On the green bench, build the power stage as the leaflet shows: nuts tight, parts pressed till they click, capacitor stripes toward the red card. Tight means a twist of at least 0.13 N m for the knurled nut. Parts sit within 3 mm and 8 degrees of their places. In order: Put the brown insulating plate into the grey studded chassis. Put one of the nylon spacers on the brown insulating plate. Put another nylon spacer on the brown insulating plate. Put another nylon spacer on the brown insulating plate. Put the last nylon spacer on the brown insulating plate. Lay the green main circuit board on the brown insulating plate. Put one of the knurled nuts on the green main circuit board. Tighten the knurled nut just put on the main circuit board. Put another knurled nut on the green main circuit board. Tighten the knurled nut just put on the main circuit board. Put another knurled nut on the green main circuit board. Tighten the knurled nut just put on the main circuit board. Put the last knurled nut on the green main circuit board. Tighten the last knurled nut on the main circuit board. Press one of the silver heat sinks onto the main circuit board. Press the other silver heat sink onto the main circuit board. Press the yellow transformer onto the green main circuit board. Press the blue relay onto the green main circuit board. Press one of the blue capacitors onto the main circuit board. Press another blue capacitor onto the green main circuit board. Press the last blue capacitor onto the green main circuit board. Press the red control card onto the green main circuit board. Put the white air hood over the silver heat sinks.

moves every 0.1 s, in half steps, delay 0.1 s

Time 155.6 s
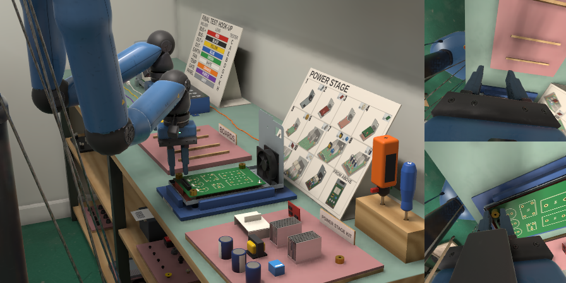C519 R474664650500600500596500526023e444610576 L463647695500600500593500536050e395611659

R500500500500386500500
R500498500500384500500
R500498500500384500500
R500500500500384500500
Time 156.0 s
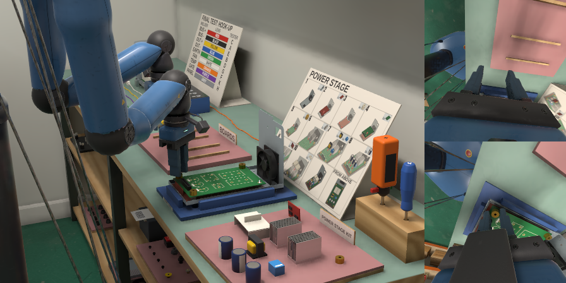C519 R474663650500600500540500592023e444610576 L463647695500600500593500536050e395611659

R500506500500384500500
R500512500500388500486
R498510499500424500500
hold
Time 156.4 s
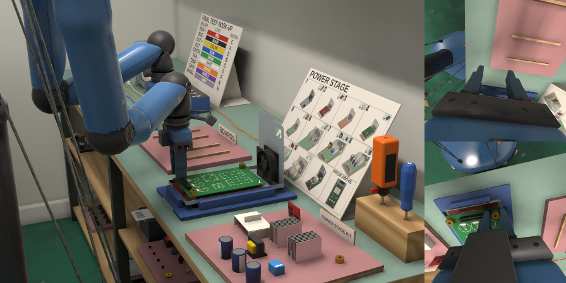C519 R474665650500600500455500590023e444610576 L463647695500600500593500536050e395611659

R500500500500496500500
hold
hold
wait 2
R500500500500546500500
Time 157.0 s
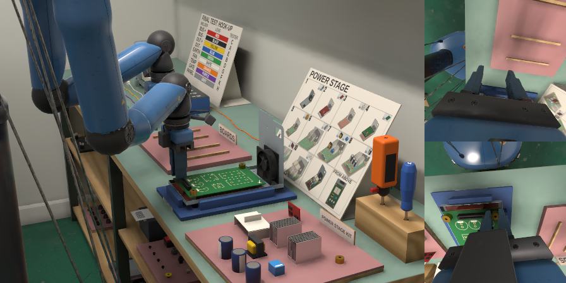C519 R474665650500600500454500589017e444610576 L463647695500600500593500536050e395611659

R500500500501592498500
R500500500500610500500
R500500500500614500500
R500500500500616500500
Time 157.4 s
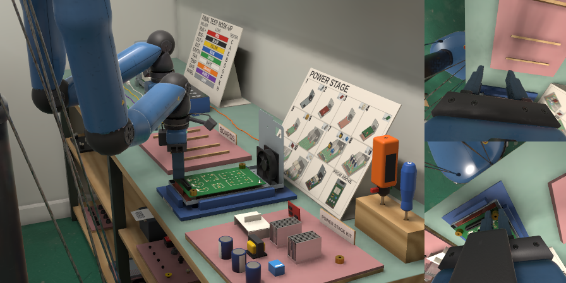C519 R474665650500600500509500600017e444610576 L463647695500600500593500536050e395611659

R500500500500616500500
R500500500500616500500
R500500500500616500500
R500500500500616500500
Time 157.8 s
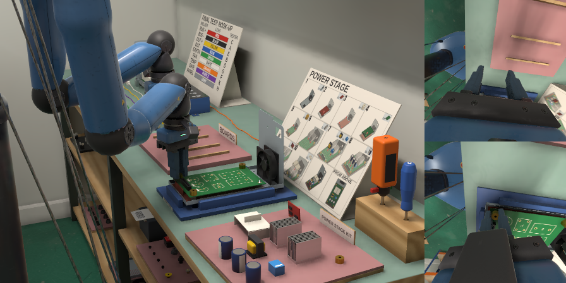C519 R474665650500600500583500556016e444610576 L463647695500600500593500536050e395611659

R500500500500618500500
R500500500500618500500
R500500500500616500500
R500500500500616500500
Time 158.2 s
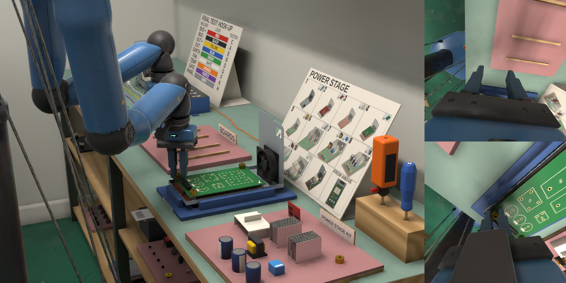C519 R474665650500600500595500470016e444610576 L463647695500600500593500536050e395611659

R500500500500616500500
R500500500500616500500
R500500500500616500500
R500500500500616500500
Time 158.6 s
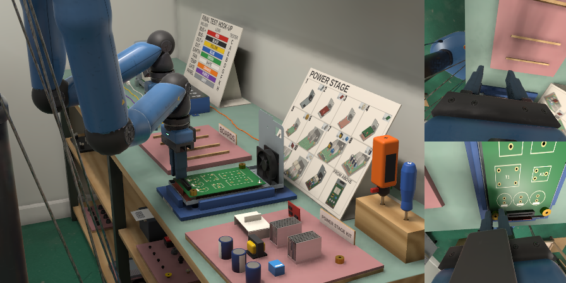C519 R474666650500600500536500407016e444610576 L463647695500600500593500536050e395611659

R500500500500616500500
R500500500500616500500
R500500500500618500500
R500500500500618500500
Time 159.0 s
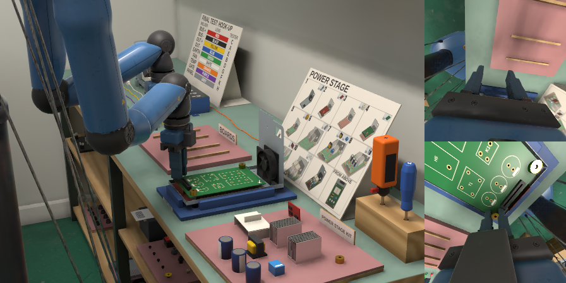C519 R474666650500600500440500420016e444610576 L463647695500600500593500536050e395611659

R500500500500616500500
R500500500500616500500
R500500500500608500500
R500500500500566500500
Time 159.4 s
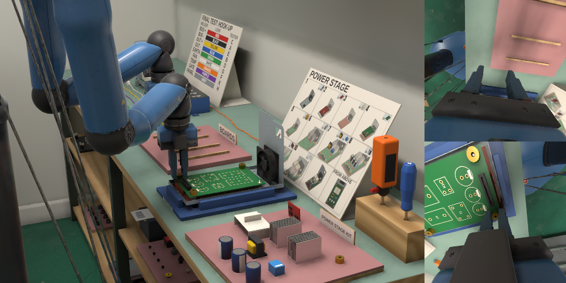C519 R474666650500600500400500496016e444610576 L463647695500600500593500536050e395611659

R500500500500522500500
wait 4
R500502500
hold
hold
R500502500500500500510
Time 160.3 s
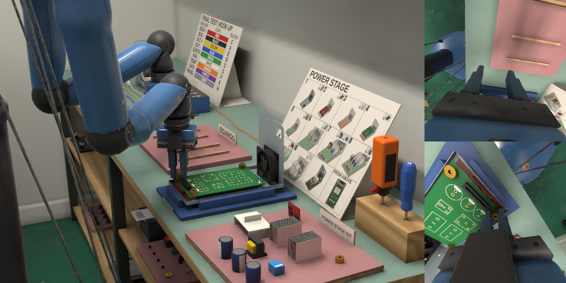C519 R474666650500600500401500515016e444610576 L463647695500600500593500536050e395611659

R500502500500500500507
hold
hold
hold
R500500500
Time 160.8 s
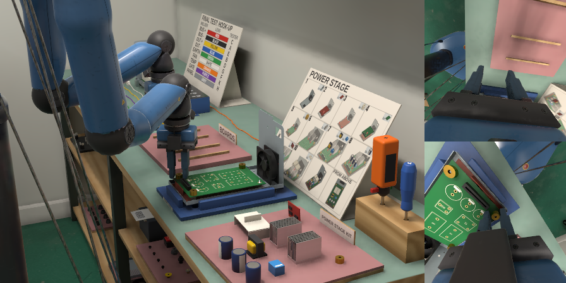C519 R474666650500600500401500515023e444610576 L463647695500600500593500536050e395611659

R500496500500474500500
R500488500500426500500
R500488500500394500500
R500494500500386500500
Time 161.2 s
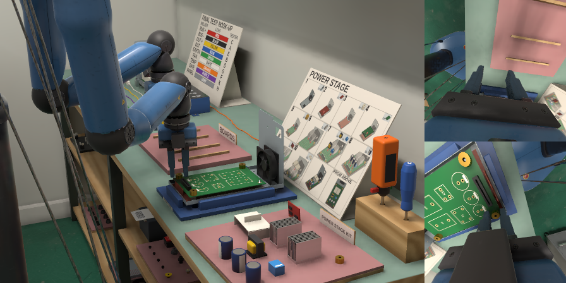C519 R474664650500600500405500468023e444610576 L463647695500600500593500536050e395611659

R500498500500386500500
R500500500500384500500
R500500500500384500500
R498500499500386500500
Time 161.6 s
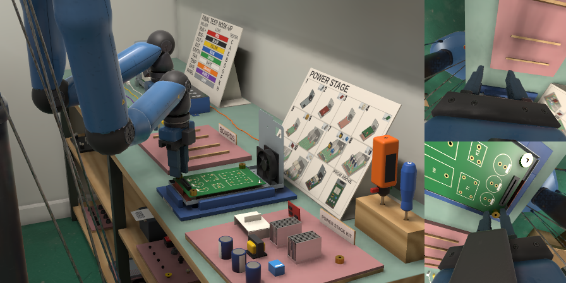C519 R474664650500600500455500410023e444610576 L463647695500600500593500536050e395611659

R500500500500384500500
R500500500500384500500
R500498500500384500500
R500498500500384500500
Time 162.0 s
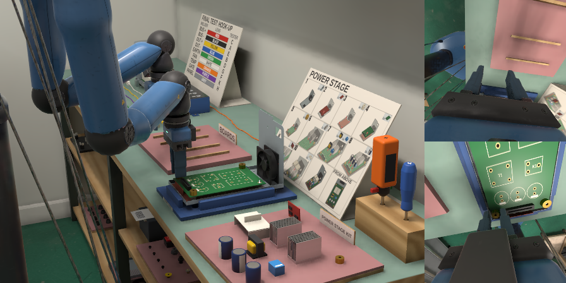C519 R474664650500600500542500409023e444610576 L463647695500600500593500536050e395611659

R500500500500386500500
R500500500500384500500
R500500500498384499500
R500500500498384499500
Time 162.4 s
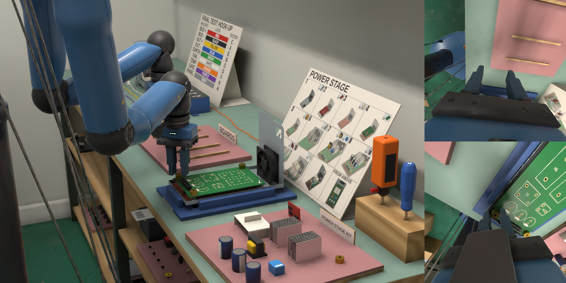C519 R474664650500600500599500486023e444610576 L463647695500600500593500536050e395611659

R500500500500384500500
R500500500500386500500
R500500500500386500500
R500498500500384500500
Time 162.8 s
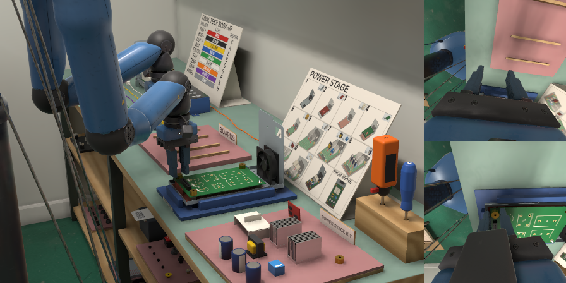C519 R474664650500600500580500560023e444610576 L463647695500600500593500536050e395611659

R500498500500384500500
R498500499500384500500
R498504499500386500500
R500510500500386500500
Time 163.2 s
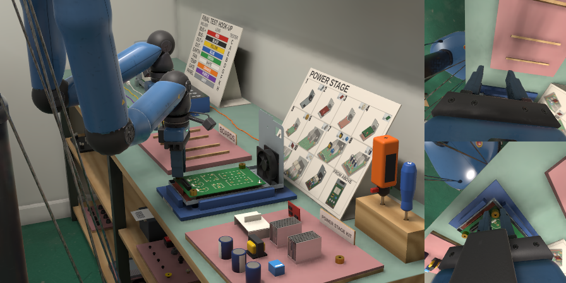C519 R474664650500600500493500600024e444610576 L463647695500600500593500536050e395611659

R500512500500410500486
R502506501500458500500
hold
hold
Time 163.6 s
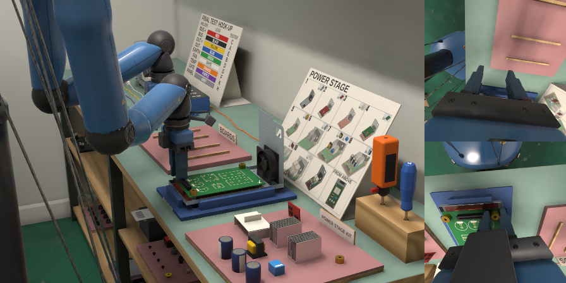C519 R474666650500600500454500589018e444610576 L463647695500600500593500536050e395611659

R498500499
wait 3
R498500499500546500500
R498500499500592500500
R498500499500610500500
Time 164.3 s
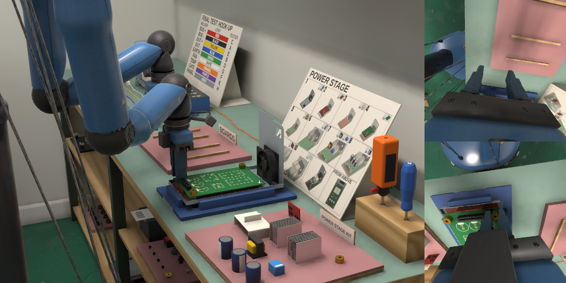C519 R474666650500600500467500595017e444610576 L463647695500600500593500536050e395611659

R498500499500614500500
R498500499500616500500
R498500499500616500500
R500500500500616500500
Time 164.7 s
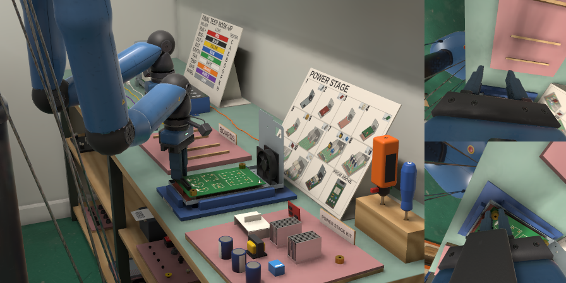C519 R474666650500600500551500586017e444610576 L463647695500600500593500536050e395611659

R500500500500616500500
R500500500500616500500
R500500500500616500500
R500500500500616500500
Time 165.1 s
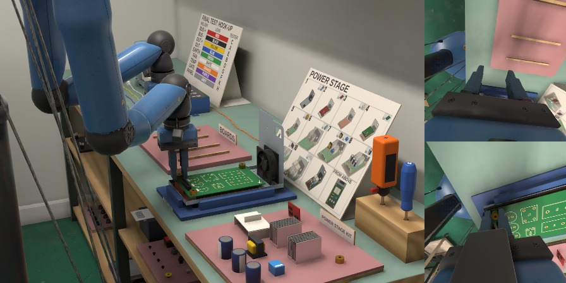C519 R474666650500600500600500503017e444610576 L463647695500600500593500536050e395611659

R500500500500616500500
R500500500500616500500
R502500501500618500500
R502500501500616500500
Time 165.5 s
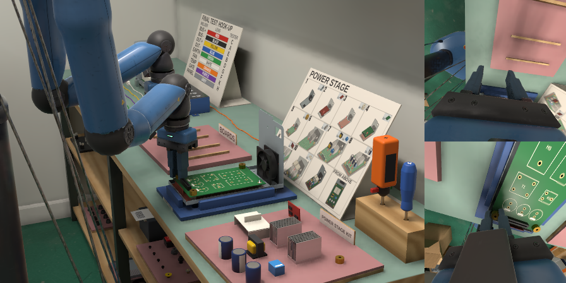C519 R473666650500600500573500431017e444610576 L463647695500600500593500536050e395611659

R502500501500616500500
R503500500500618500500
R503500500500616500500
R501500498500616500500
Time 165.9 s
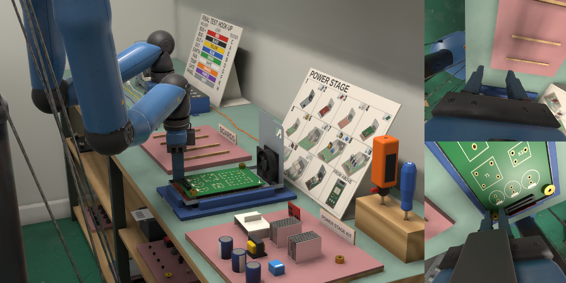C519 R473666650500600500491500400017e444610576 L463647695500600500593500536050e395611659

R501500498500616500500
R501500498500616500500
R501500498500616500500
R501500498500616500500
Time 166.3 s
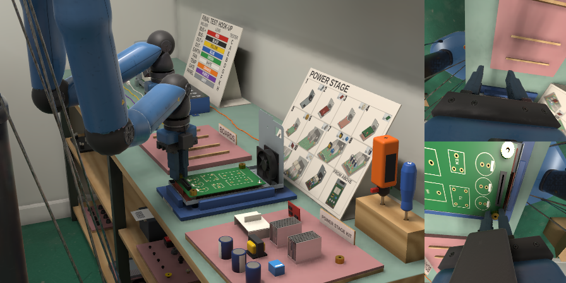C519 R474666650500600500411500454017e444610576 L463647695500600500593500536050e395611659

R501500498500608500500
R501500498500568500500
hold
hold
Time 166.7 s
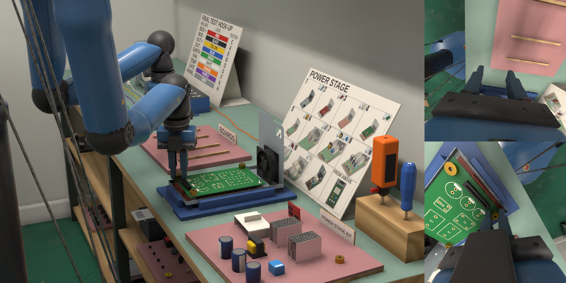C519 R474666650500600500401500516017e444610576 L463647695500600500593500536050e395611659

hold
R500500497499500502510
R500500497499500502506
hold
hold
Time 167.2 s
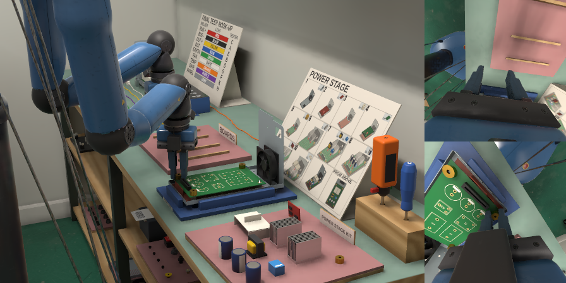C519 R474666650500600500401500516017e444610576 L463647695500600500593500536050e395611659

hold
hold
R500496503500472500500
R500488503500426500500
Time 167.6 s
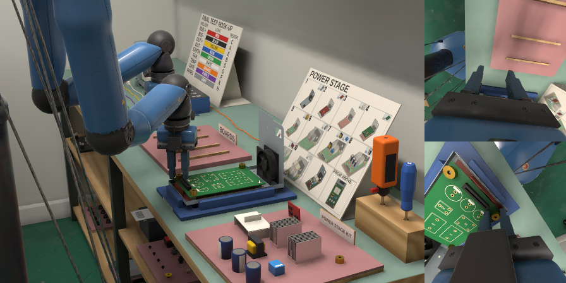C519 R474666650500600500401500516023e444610576 L463647695500600500593500536050e395611659

R500488500500396500500
R498494499500386500500
R498498499500384500500
R500500500500384500500
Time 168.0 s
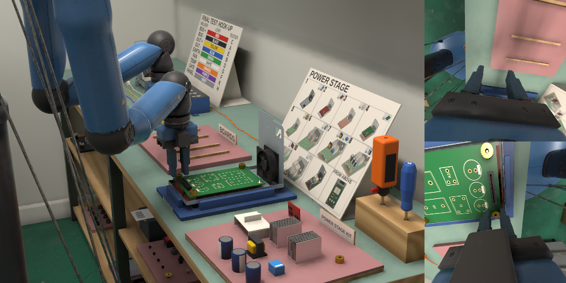C519 R474664650500600500415500448023e444610576 L463647695500600500593500536050e395611659

R500500500500384500500
R500500500500384500500
R500500500500384500500
R500500500500386500500
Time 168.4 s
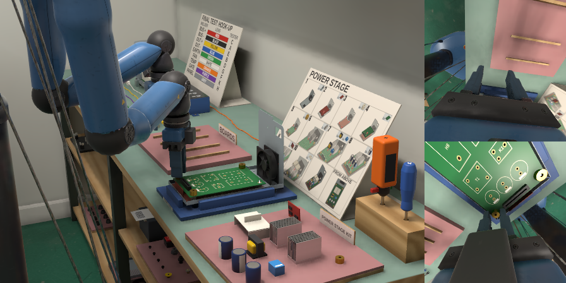C519 R474664650500600500499500400023e444610576 L463647695500600500593500536050e395611659

R500498500500386500500
R500498500500384500500
R501500498499384502500
R500500500499384502500
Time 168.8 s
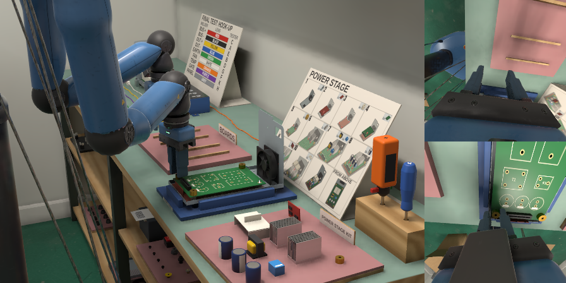C519 R474664650500600500577500436023e444610576 L463647695500600500593500536050e395611659

R500500500500384500500
R500500500500386500500
R500500500500386500500
R500500500500384500500
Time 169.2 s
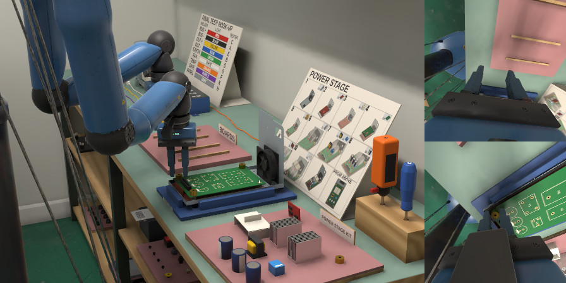C519 R474664650500600500600500508023e444610576 L463647695500600500593500536050e395611659

R498500499500384500500
R500498500500384500500
R500498500500384500500
R500500500500384500500
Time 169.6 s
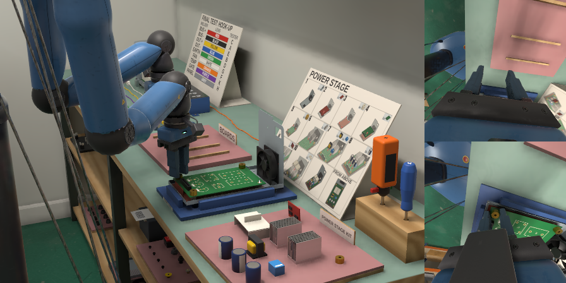C519 R474664650500600500556500583023e444610576 L463647695500600500593500536050e395611659

R500504500500384500500
R500510500500384500500
R500512500500412500486
R500506500502460501500
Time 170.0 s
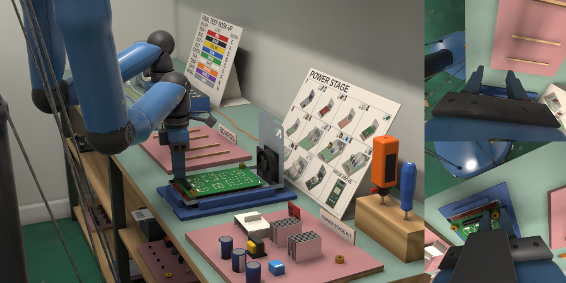C519 R474665650500600499470501596023e444610576 L463647695500600500593500536050e395611659

R500502500502490501500
hold
hold
hold
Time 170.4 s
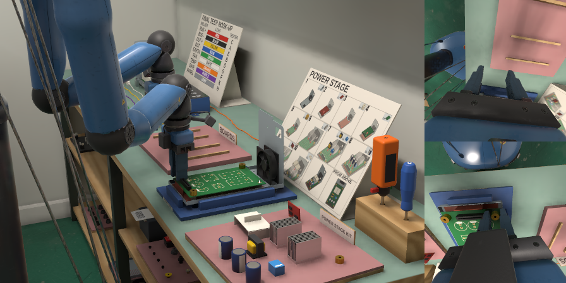C519 R474666650500600500454500589023e444610576 L463647695500600500593500536050e395611659

hold
hold
hold
hold
R500498500500546500500
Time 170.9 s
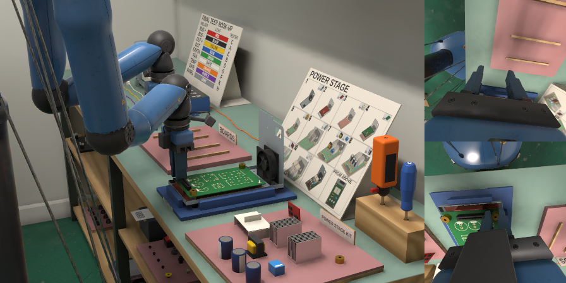C519 R474666650500600500454500589017e444610576 L463647695500600500593500536050e395611659

R500498500500592500500
R500498500500610500500
R500498500500614500500
R500498500500616500500
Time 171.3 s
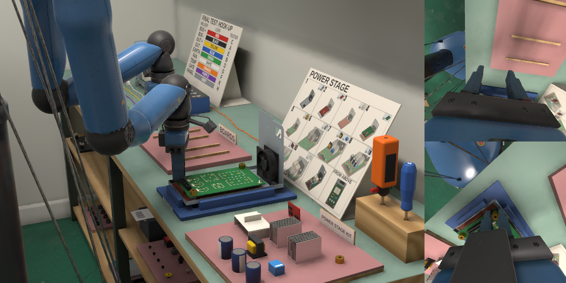C519 R474666650500600500519500598017e444610576 L463647695500600500593500536050e395611659

R500498500500616500500
R500498500500616500500
R500498500500618500500
R500498500500616500500
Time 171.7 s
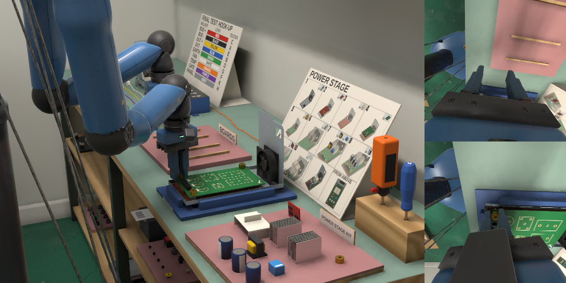C519 R474666650500600500589500546017e444610576 L463647695500600500593500536050e395611659

R500498500500616500500
R500500500500616500500
R500500500500616500500
R500500500500616500500
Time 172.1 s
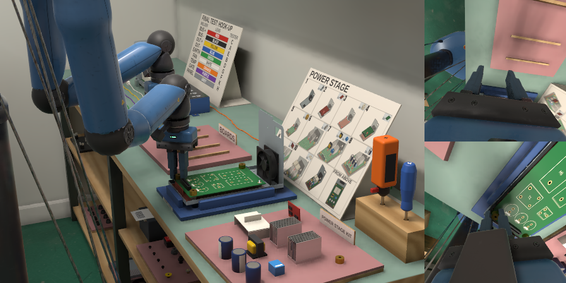C519 R474666650500600500586500449017e444610576 L463647695500600500593500536050e395611659

R502500501500616500500
R502500501500616500500
R502500501500618500500
R500500500500618500500
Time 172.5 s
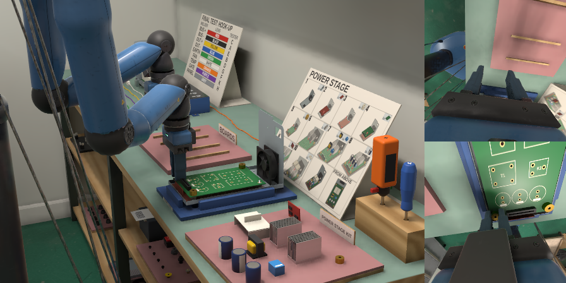C519 R474666650500600500525500403017e444610576 L463647695500600500593500536050e395611659

R500500500500616500500
R500500500500616500500
R501500498500616500500
R501500498500616500500
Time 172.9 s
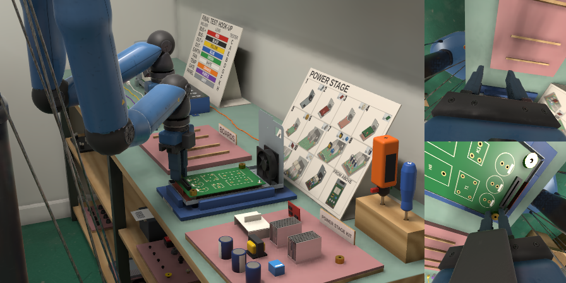C519 R474666650500600500440500420017e444610576 L463647695500600500593500536050e395611659

R501500498500616500500
R500500500500616500500
R500500500500608500500
R500500500500566500500
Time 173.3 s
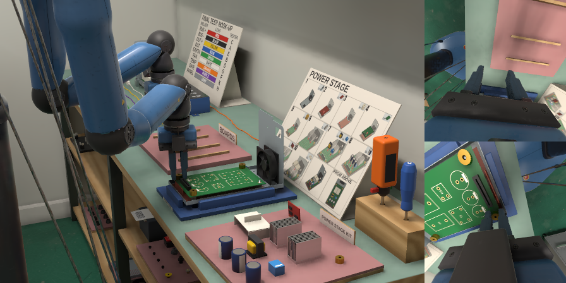C519 R474666650500600500400500506017e444610576 L463647695500600500593500536050e395611659

R500500500500524500500
hold
hold
R501500498500498500510
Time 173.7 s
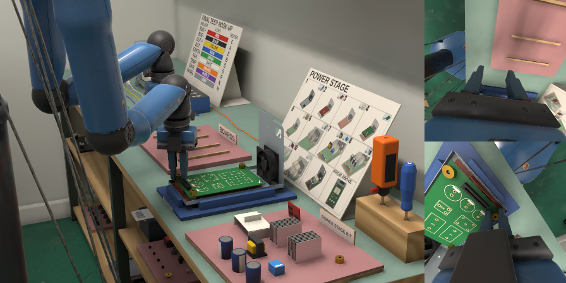C519 R474666650500600500401500516017e444610576 L463647695500600500593500536050e395611659

R501500498500498500506
hold
hold
hold
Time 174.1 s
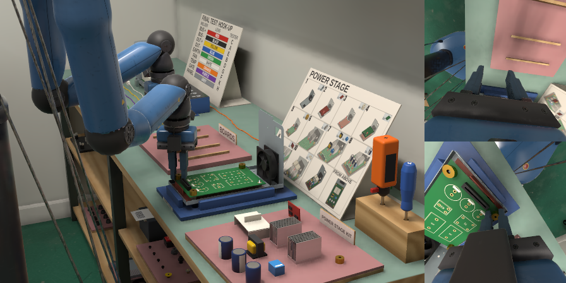C519 R474666650500600500401500516023e444610576 L463647695500600500593500536050e395611659

hold
R499498502500492500500
R499492502500452500500
R500486500500406500500
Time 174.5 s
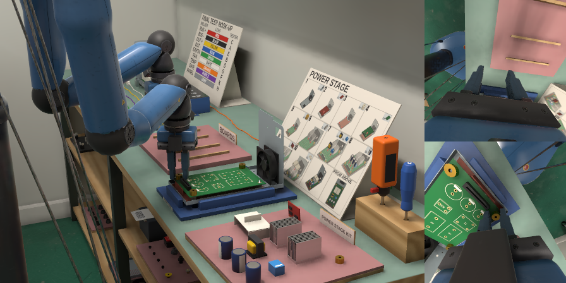C519 R474666650500600500400500499023e444610576 L463647695500600500593500536050e395611659

R500490500500388500500
R500496500500386500500
R500498500500384500500
R500500500500384500500
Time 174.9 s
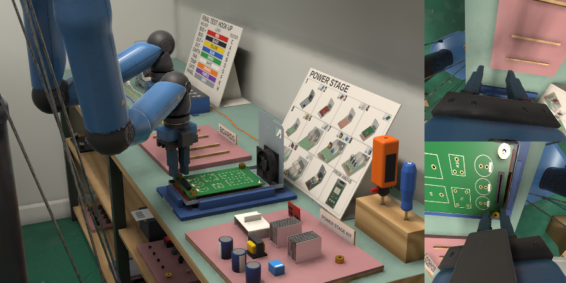C519 R474664650500600500437500423023e444610576 L463647695500600500593500536050e395611659

R500500500500386500500
R500500500500384500500
R500500500500384500500
R500500500500386500500
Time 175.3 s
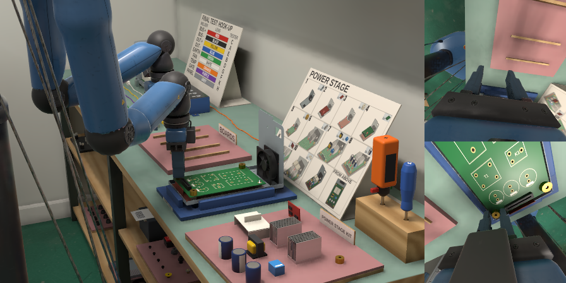C519 R474665650500600500509500400023e444610576 L463647695500600500593500536050e395611659

R500500500500384500500
R500498500500384500500
R498498499500384500500
R498500499498384499500
